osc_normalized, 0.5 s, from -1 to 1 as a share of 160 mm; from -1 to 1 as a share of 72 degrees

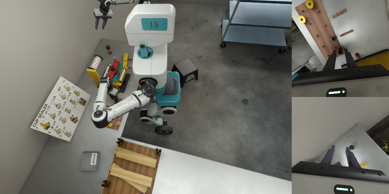R 483 -382 311, 50 0 -87, -75 -50 -43, 46. L 345 145 52, 0 1 -100, 89 -45 -1, 34. Base. Camera -50 710 1209, 11 -45 -89, -99 -6 -9

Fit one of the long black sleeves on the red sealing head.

[0.000, 0.000, 0.000, 0.000, 0.000, 0.000, 0.28, 0.000, 0.000, -0.072, -0.003, -0.004, 0.007, 0.47, 0.000, 0.000, 0.000]
